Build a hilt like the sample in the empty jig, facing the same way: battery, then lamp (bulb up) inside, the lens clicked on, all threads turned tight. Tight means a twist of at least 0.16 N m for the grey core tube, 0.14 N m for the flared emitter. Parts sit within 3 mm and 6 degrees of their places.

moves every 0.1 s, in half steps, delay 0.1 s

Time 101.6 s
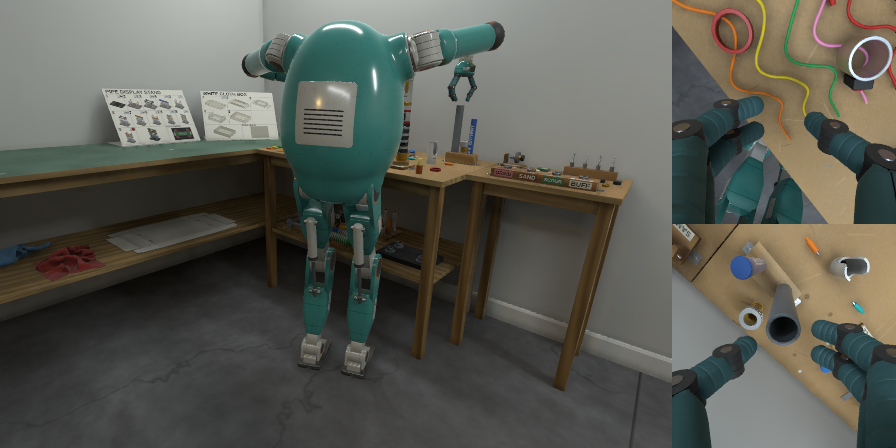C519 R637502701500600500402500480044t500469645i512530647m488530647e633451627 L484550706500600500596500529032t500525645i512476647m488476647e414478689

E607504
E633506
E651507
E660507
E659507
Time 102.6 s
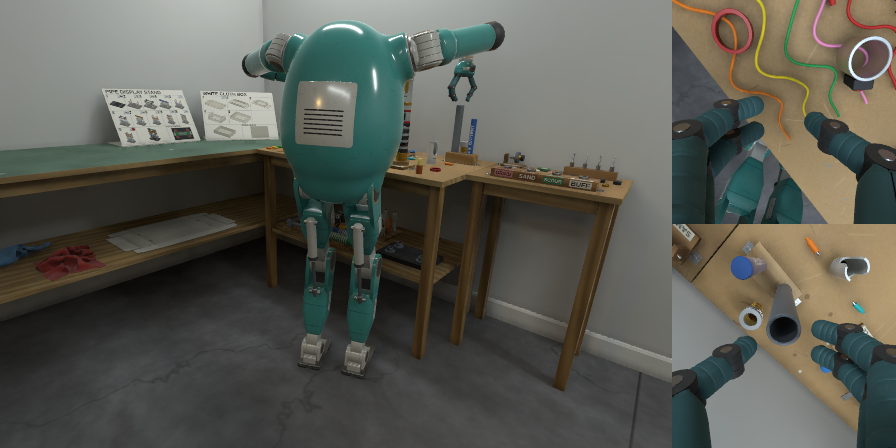C519 R637502701500600500402500480044t500469645i512530647m488530647e633451627 L484550706500600500596500529032t500525645i512476647m488476647e414478689

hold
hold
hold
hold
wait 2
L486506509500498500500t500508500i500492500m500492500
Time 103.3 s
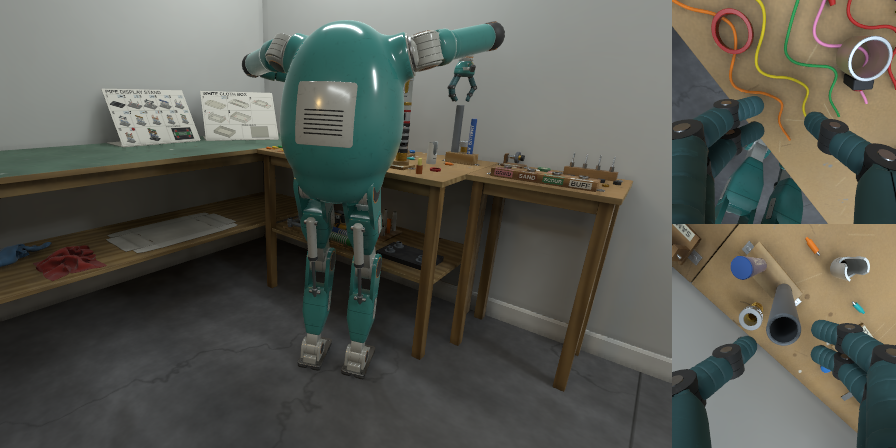C519 R637502701500600500402500480044t500469645i512530647m488530647e633451627 L484550706500600500596500529032t500525645i512476647m488476647e414478689

R502500501 L470514518500496500500t500510500i500490500m500490500
L451524529500490500500
L441532535500486500500
L439538536500484500500
L448540532500484500500
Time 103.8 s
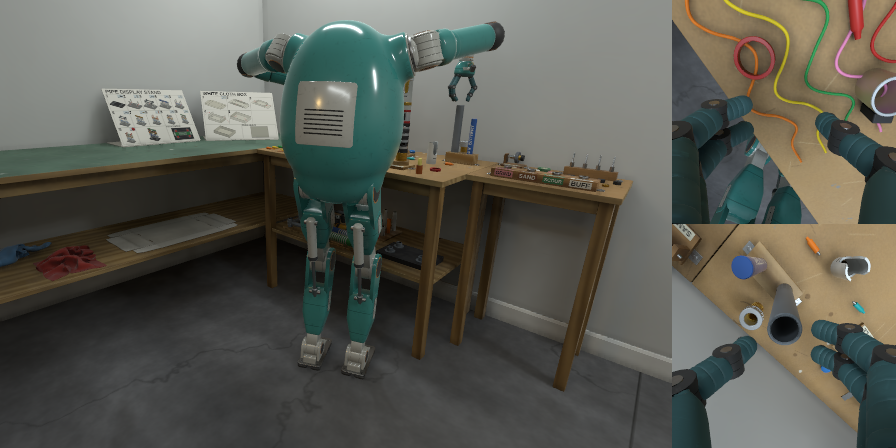C519 R637502701500600500402500480044t500469645i512530647m488530647e633451627 L475554711500600500593500536051t500535645i512467647m488467647e409478685

L468538519500490500500
L484534510502494501500
L495520502
hold
hold
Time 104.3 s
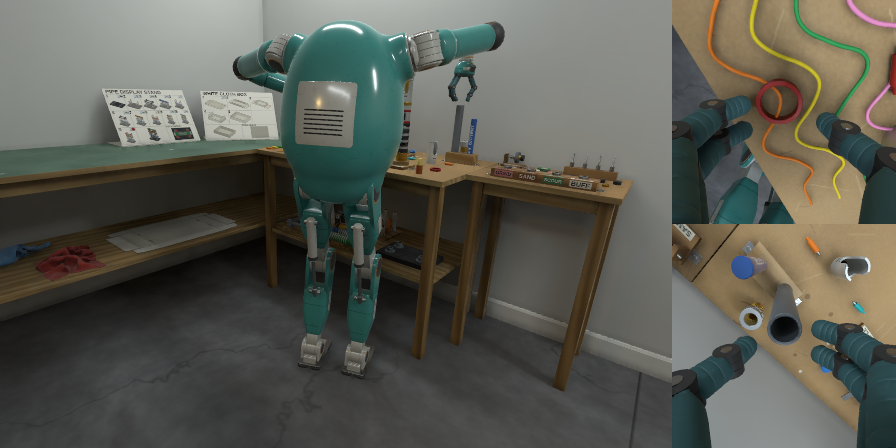C519 R637503701500600500402500480044t500469645i512530647m488530647e633451627 L467563716500600500590500544052t500535645i512466647m488466647e406481683

hold
L496514503
L493526505
L494532503498500499500
L497528501
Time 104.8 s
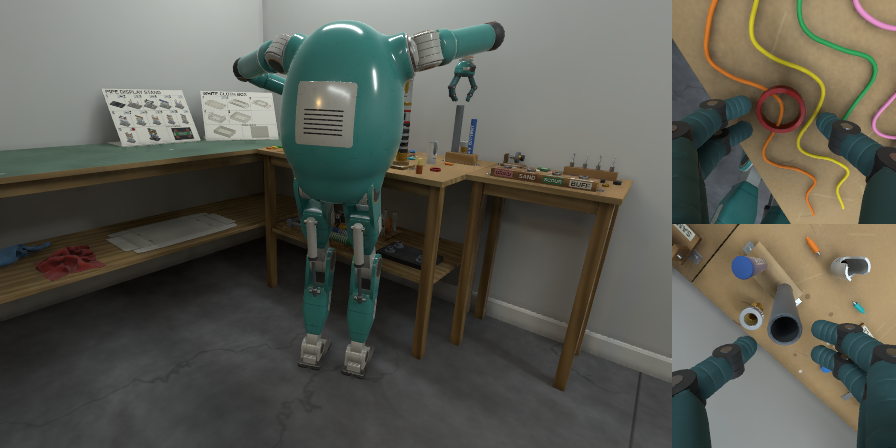C519 R637502701500600500402500480044t500469645i512530647m488530647e633451627 L466567717500600500590500544052t500535645i512466647m488466647e406483683

L498516499
L500506500
Lt500492500i500505500m500505500
Lt500490500
Lt500495500
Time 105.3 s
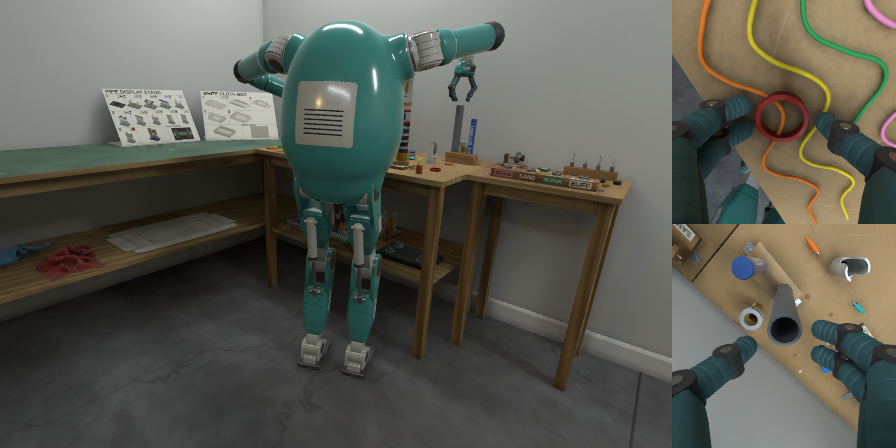C519 R637503701500600500402500480044t500469645i512530647m488530647e633451627 L466569717500600500590500544048t500532645i512467647m488467646e406484683

Lt500495500i500505500m500505500
Li500505500m500505500
Li500505500
Lt500499500i500505500m500500501
Lt500498500i500501500m500501500
Lt500494498i500502499m500504499
